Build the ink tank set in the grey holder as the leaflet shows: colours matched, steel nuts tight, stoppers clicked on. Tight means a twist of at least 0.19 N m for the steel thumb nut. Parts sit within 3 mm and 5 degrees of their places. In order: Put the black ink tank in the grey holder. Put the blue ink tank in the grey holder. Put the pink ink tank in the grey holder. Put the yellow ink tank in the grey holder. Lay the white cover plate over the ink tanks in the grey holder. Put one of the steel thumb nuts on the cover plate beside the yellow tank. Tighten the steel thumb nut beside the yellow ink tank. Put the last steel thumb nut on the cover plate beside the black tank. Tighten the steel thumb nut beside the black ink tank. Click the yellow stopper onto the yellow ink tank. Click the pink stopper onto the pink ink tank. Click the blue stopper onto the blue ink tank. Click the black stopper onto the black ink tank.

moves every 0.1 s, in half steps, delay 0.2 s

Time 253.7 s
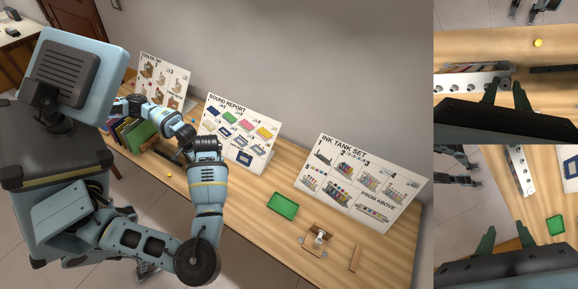C550 R491685361500600500573500568044e489643284 L467732414500600500430500571031e405678460

L500500500499394502500e496516492
L500500500499410502500
L500500500500430500500
L500502500500460500500
L500500500500486500500
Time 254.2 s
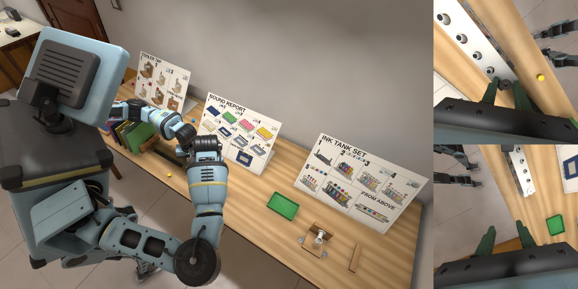C550 R491685361500600500573500568044e489643284 L467732414500600500401500487031e404683459

hold
L500500500500500500489
hold
hold
hold
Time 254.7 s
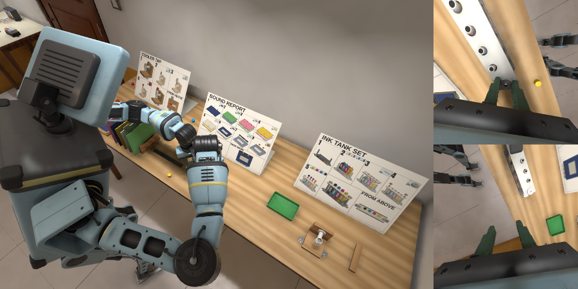C550 R491685361500600500573500568044e489643284 L467732414500600500403500475024e403685458

L500500500500502500493
L500500500500502500504
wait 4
L500500500500526500500
L500500500500556500500
L498500499501584498500e505480510
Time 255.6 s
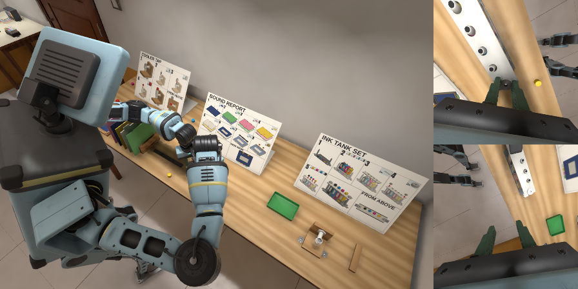C550 R491685361500600500573500568044e489643284 L467732414500600500403500478024e403684458

L498500499501600498500
L498500499501608498500
L498500499501610498500
L498500499500610500500e505478508
L498500499500610500500
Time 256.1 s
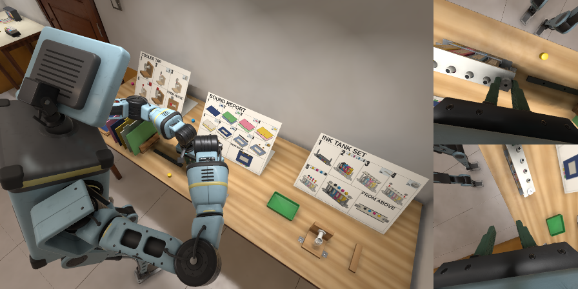C550 R491685361500600500573500568044e489643284 L467732414501600500419500559024e404680460

L498500499501610498500
L496500499501610498500
L496500499503610499500e505478504
L498500499502610501500
L498502499500610500500
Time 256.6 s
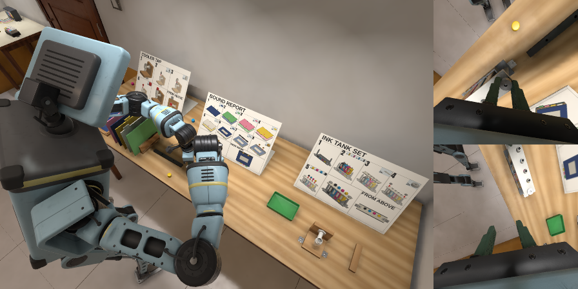C550 R491685361500600500573500568044e489643284 L467732414501600500508500600024e405676462

L498502499501610498500
L498502499501610498500e503484503
L498502499500610500500
L499502497500610500500
L499502497501610498500
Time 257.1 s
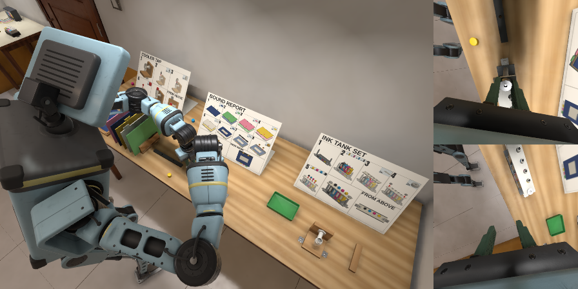C550 R491685361500600500573500568044e489643284 L467732415500600500589500546023e406671462

L499502497501610498500e501486503
L497502497501610498500
L497502497500610500500
L496502499500610500500
L496502499498610499500e502488501
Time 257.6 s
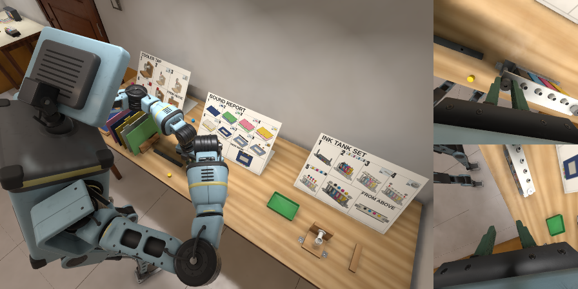C550 R491685361500600500573500568044e489643284 L468732415500600500580500440023e407667462

L496502499498610499500
L496502499501610498500
L496502499501608498500
L496502499500592500500
L496502499500572500515e502492501
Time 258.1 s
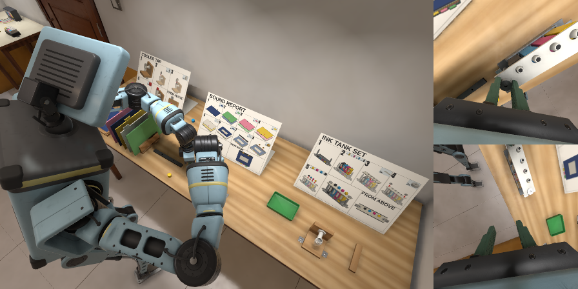C550 R491685360500600500573500568044e489643284 L468732415500600500501500400023e408665462

L496502499500540500508
L496502499500514500500
L499502502500502500500
L499502502500496500500
L501502503499472502500
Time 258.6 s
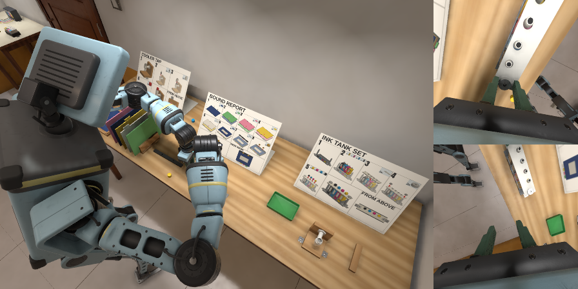C550 R491685360500600500573500568044e489643284 L467732414500600500459500409031e408664462

L501502503499444502500
L499502502499416502500
L497502501499398502500e497506501
L498502499499388502500
L498502499499388502500
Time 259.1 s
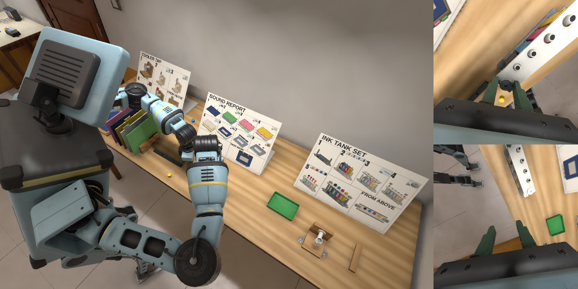C550 R491685361500600500573500568044e489643284 L467732415500600500515500401031e407665463

L498502499499388502500e500508500
L498502499499388502500
L500500500499390502500
L503500503501388503500
L502500501499388502500e499508497
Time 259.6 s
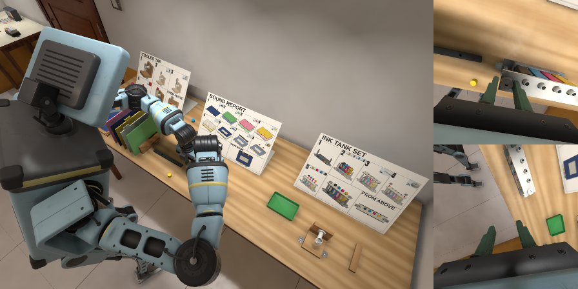C550 R491685360500600500573500568044e489643284 L467732414500600500592500462031e407668463

L500500500499390502500
L499500502499390502500
L500500500499388502500
L500500500499388502500e499510497
L500500500499392502500
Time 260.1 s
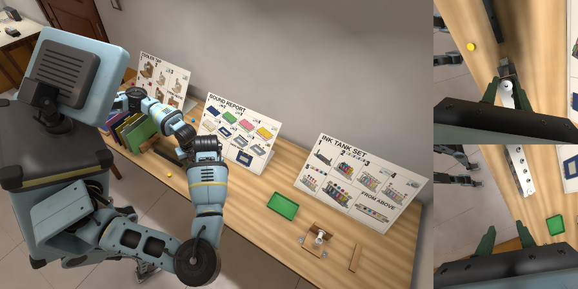C550 R491685361500600500573500568044e489643284 L467732414500600500580500560031e406672462

L502500501499408502500
L500502500499428502500
L500502500500458500500
hold
hold
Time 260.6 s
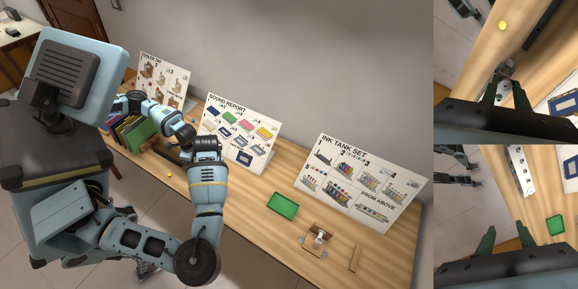C550 R491685361500600500573500568044e489643284 L467732414500600500520500598031e406674462

L498500499500500500489
hold
hold
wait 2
L500500500499502502494
hold
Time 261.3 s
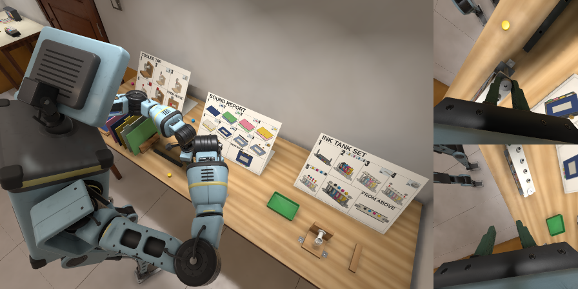C550 R491685361500600500573500568044e489643284 L467732414501600500518500598024e405674462

L500500500500500500500
hold
hold
L500500500500524500492
L500500500500552500500
L500500500501576498500e503484503
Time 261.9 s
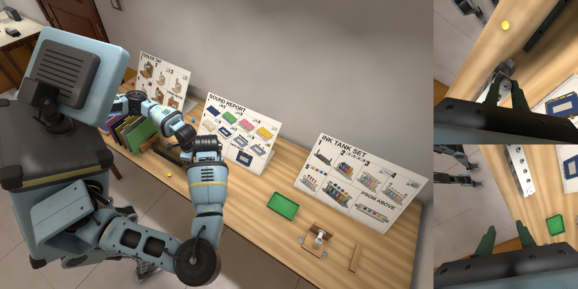C550 R491685361500600500573500568044e489643284 L467732414500600500520500598023e405674462

L501500498501588498504
L501500498501572498500
L501500498501548498500
L501500498500536500500
L499500497500534500500
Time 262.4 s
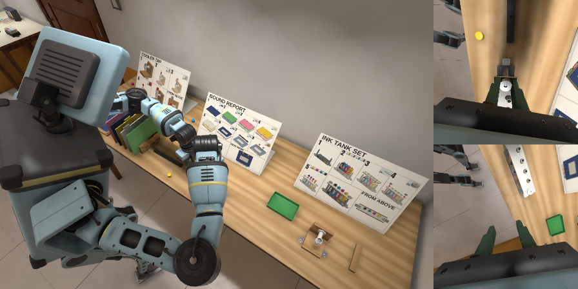C550 R491685361500600500573500568044e489643284 L467732415500600500575500566023e406672462

L499500497500534500500
L499500497500538500500
L499500497499560497500e503490503
L499500497499586497500
L499500497501600498500
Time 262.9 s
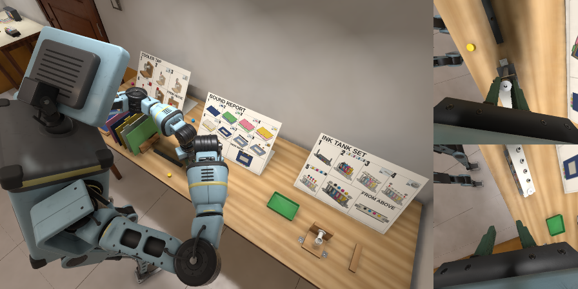C550 R491685361500600500573500568044e489643284 L467732415500600500596500529023e406670462

L497500497501600498500
L497500497501600498500e504488501
L497500497500602500500
L497500497500602500500
L497500497498598499500
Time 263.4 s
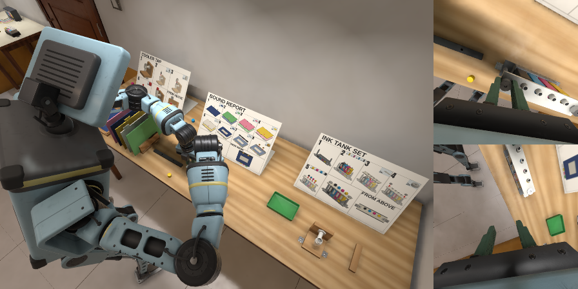C550 R491685361499600500573500568044e489643284 L468732415500600500581500442023e407667462

L500500500500492500500
hold
hold
hold
hold
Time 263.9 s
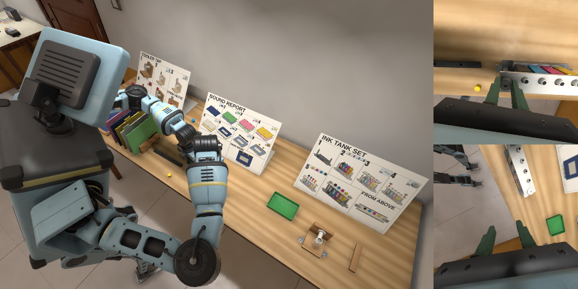C550 R491685360500600500573500568044e489643284 L467732415500600500571500430023e407668462

L500500500500504500490
L500500500500512500500
L500500500500516500500
L500500500500518500500
L500500500500514500500
L500500500500510500500
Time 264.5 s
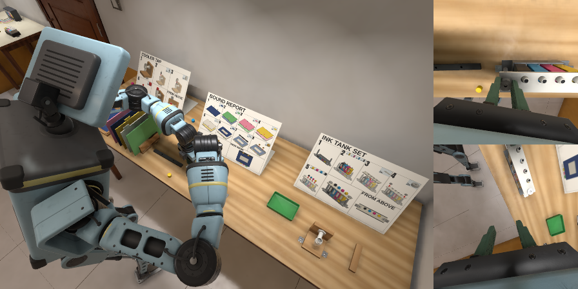C550 R491685361500600500573500568044e489643284 L468732415500600500566500425022e407668462

L500500500500508500500
L500500500500508500500
L500500500500508500500
L500500500501508498500e501492503
L500500500501508498500
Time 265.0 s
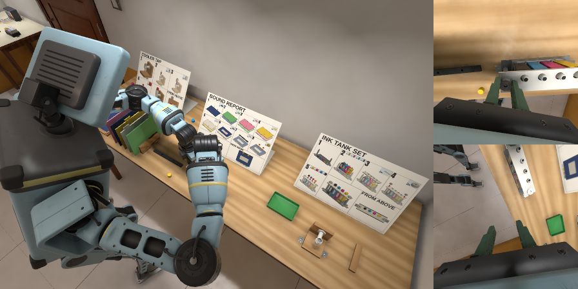C550 R491685361500600500573500568044e489643284 L468732415500600500561501421022e408668462

L500500500500508500500
L500500500500510500500
hold
L500500500500508500500
L500500500500500500500
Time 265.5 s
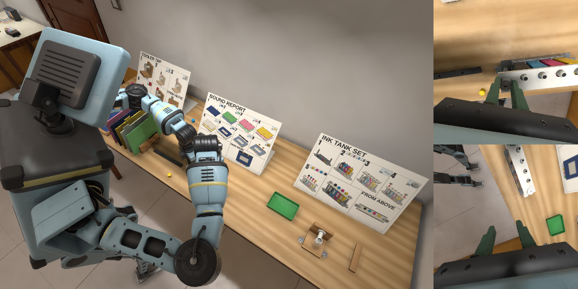C550 R491685361500600500573500568044e489643284 L468732415500600501556501417023e408667462

hold
hold
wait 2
L500500500500500500514
L500500500500500500510
L500498500
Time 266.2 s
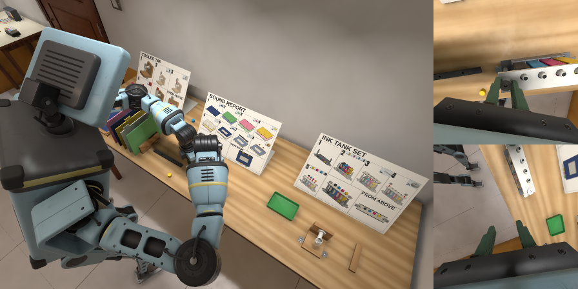C550 R491685361500600500573500568044e489643284 L468732415500600501556501417022e408667462

R490510509500498500500 L500482500
R476526523500494500500 L499462504500498500500
R460542539500490500500 L489458534500490500500
R449556552500486500500 L476470572500478500500
R439566561500484500500 L466482598500470500500
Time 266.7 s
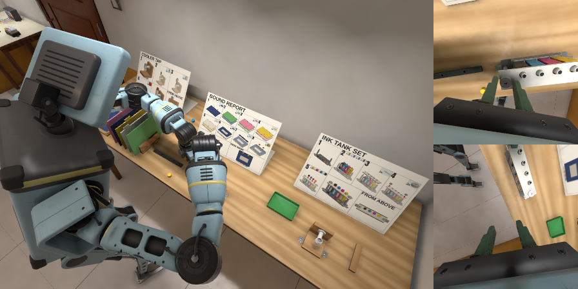C550 R489688363499600500572500569044e490644286 L468728415500600501557501418032e408665463

R435570566500484500500e517524575 L460490609499466502503e437488573
R433570565500484500500e515526580 L459492613499464502500e429488570
R432572564500482500500e511532587 L460492615500464500500e427490565
R431574566502482501500e504538589 L460494613500464500500e428492557
R433572567503484499500 L459494613500464500503e429492548
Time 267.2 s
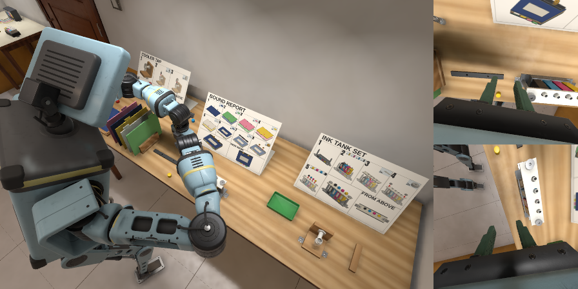C550 R473705378500600500562501579044e494651304 L458723439500600501577500436035e393661480

R433572565501484498500 L459492613499464502500e429492542
R433572565500482500500 L459494613499466502500e431492536
R433574565500482500500 L460494613500466500500
R435572566502482501500 L460492615500464500500
R439564561502484501500 L460492613502464501500
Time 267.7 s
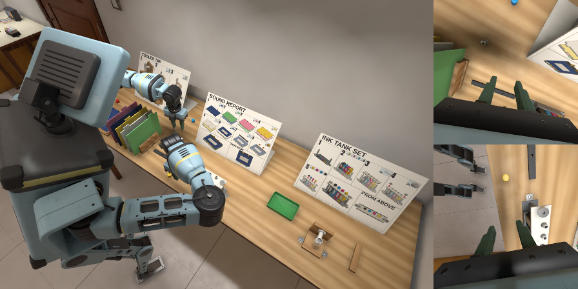C550 R454725396500600499548500588044e492661329 L447721470500600500593500464038e373659493

R446556553500486500500 L460494613502464501503
R460544539501490498500 L460494613500464500500e457490514
R473530526503494499500 L458494614500464500500e462488511
R487514512 L460492613502466501500
R496504505 L461492611502466501500
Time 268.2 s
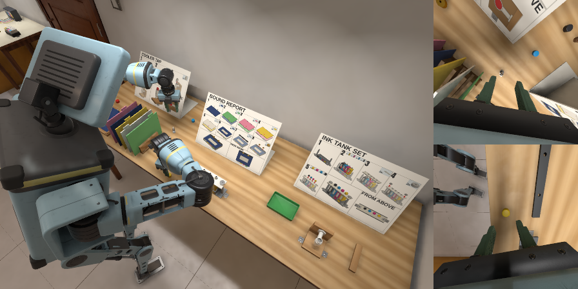C550 R438742411500600500536500593044e482674350 L434719504500600500600500501041e356657499

L465494602500468500500
L466494592500472500505
L474496569502478501500
L485498546502484501500
L494498523502492501497
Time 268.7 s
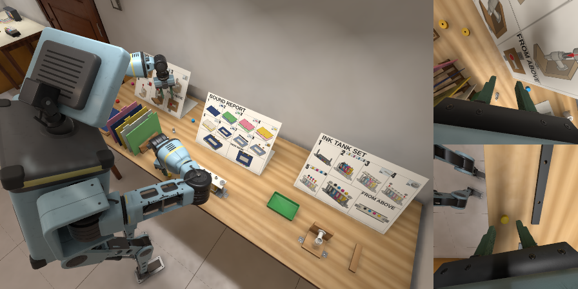C550 R437743412500600500535500594044e482674351 L424717530500600499596500529046e353657499

hold
L499500502
hold
hold
hold
R498518499500498500496
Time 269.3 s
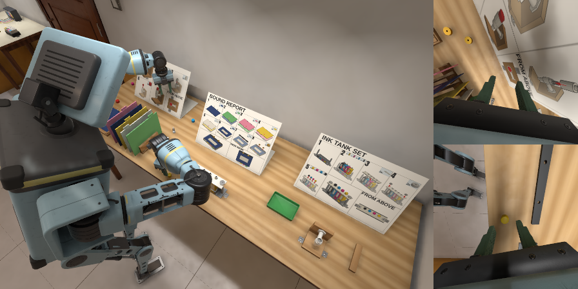C550 R437743412500600500535500594044e482674351 L423717535500600500594500534043e354657499

R496534499500498500493
R496542499
R497538501
R498534499
R500528500
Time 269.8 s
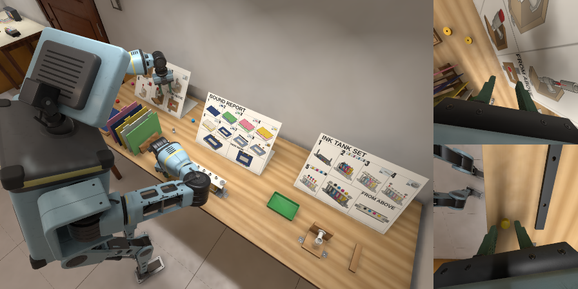C550 R437750412500600500534500594037e481677351 L423717535500600500594500534043e354657499

R500516500
R500504500500500500503
R500500500
R500500500500500500467
hold
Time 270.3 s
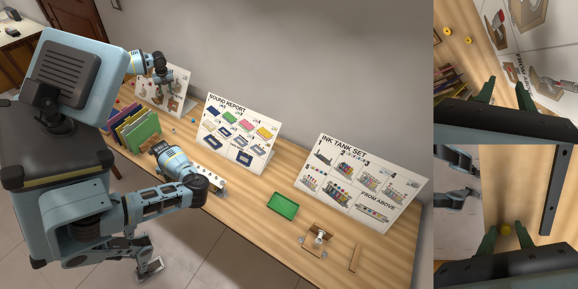C550 R436755412500600500534500594040e480681351 L423717535500600500594500534043e354657499

hold
hold
hold
hold
R502474501500502500500e506480502
R509448499500504500500e514466497
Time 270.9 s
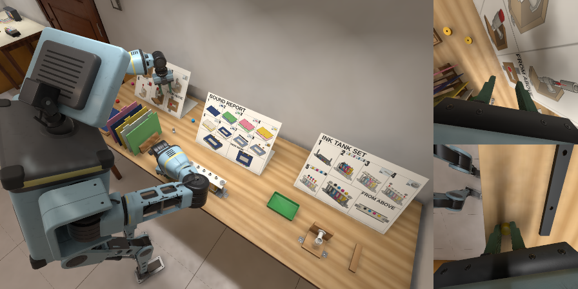C550 R436755412500600500534500594019e479681351 L423717535500600500594500534043e354657499

R536430488500516500500e528458476
R565426475497528501500e537456452
R585420472499536502500e540452438
R594418471500540500500
R602428467500542500500
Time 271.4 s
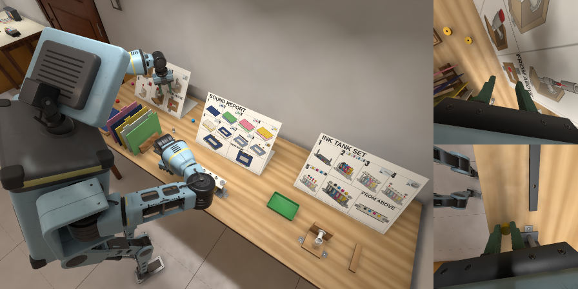C550 R449737408500600500551500586019e487669342 L423716535500600500594500534043e354657499

R608438467500544500500
R617458466498544499500
R618472469498542499500
R613486471500538500500e507486453
R601496475500532500500e504488465
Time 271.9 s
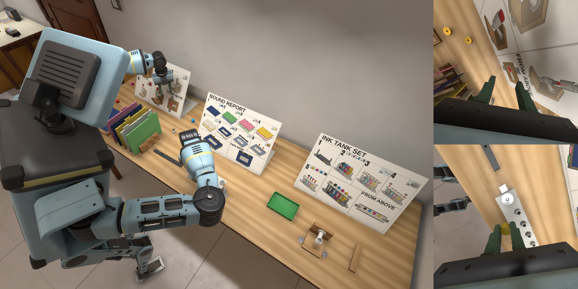C550 R478722400500600500580500559019e493661324 L423717535500600500594500534043e354657499

R577500482501524498500
R552502487501516498500
R525500494501508498500
hold
hold
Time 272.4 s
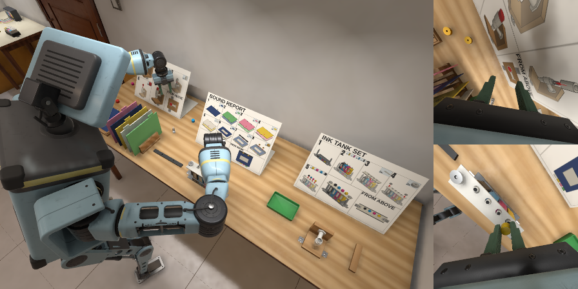C550 R496722396500600500591500542019e494660319 L423717535500600500594500534043e354657499

hold
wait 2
R500504500
R503508499
R503512499499500502500
R503512499
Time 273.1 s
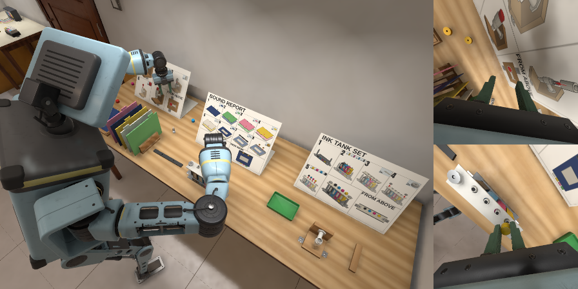C550 R496722396500600500591500542019e494660319 L423717535500600500594500534043e354657499

R503512499
R503510499
R503512499
R503512499
R503512499
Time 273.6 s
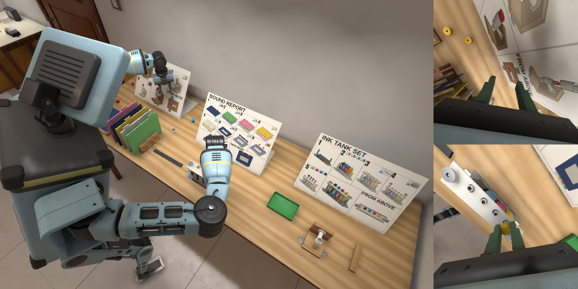C550 R497726395499600500591501542019e494662319 L423717535500600500594500534043e354657499

R501510498
R500512500
R500512500
R500512500
R500510500
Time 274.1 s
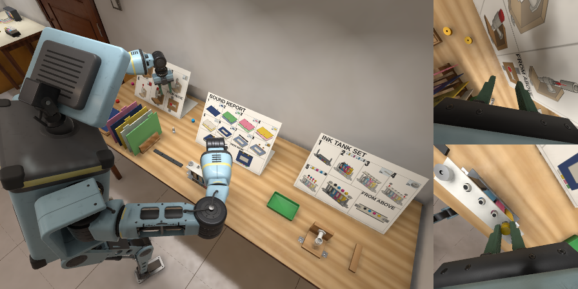C550 R498729395499600500591501542019e493663319 L423717535500600500594500534043e354657499

R500512500
R500512500
R500512500
R500514500
R500500500
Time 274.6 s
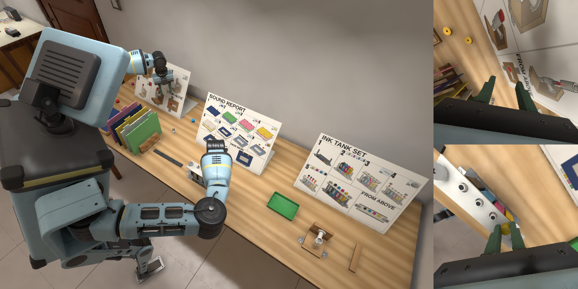C550 R498731395499600500591501542019e493664319 L423717535500600500594500534043e354657499

hold
hold
hold
hold
hold
